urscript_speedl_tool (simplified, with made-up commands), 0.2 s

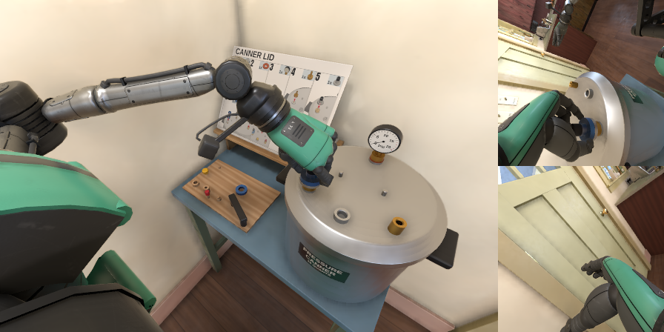R 549 324 -113, 41 16 90, 91 -6 -41, 96, tips 15 -12 123, 21 106 124, 4 106 125, -13 107 122, -28 104 102. L 95 302 289, 30 90 31, -72 0 69, 23, tips 15 -20 124, 15 -71 125, 6 -45 63, -10 -42 56, -22 -42 51. Base. Head 38 38. Camera 606, -5 68 73, 100 7 0

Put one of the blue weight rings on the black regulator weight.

right: speedl(in_tool([0.000, 0.000, 0.000, 0.00, 0.00, 0.00]), a=5)
right: rq_move(0)
right: set_thumb([0.000, 0.000, 0.000])
right: set_index([0.000, 0.000, 0.000])
right: set_middle([0.000, 0.000, 0.000])
right: set_ring([0.000, 0.000, 0.000])
right: set_little([0.000, 0.000, 0.000])
left: speedl(in_tool([-0.001, 0.000, -0.001, -0.02, 0.00, -0.04]), a=5)
left: rq_move(199)
left: set_thumb([-0.007, 0.059, 0.010])
left: set_index([-0.006, -0.054, 0.011])
left: set_middle([0.000, 0.000, 0.000])
left: set_ring([0.000, 0.000, 0.000])
left: set_little([0.000, 0.000, 0.000])
set_base([0.000, 0.000, 0.00])
set_head([0.00, 0.00])
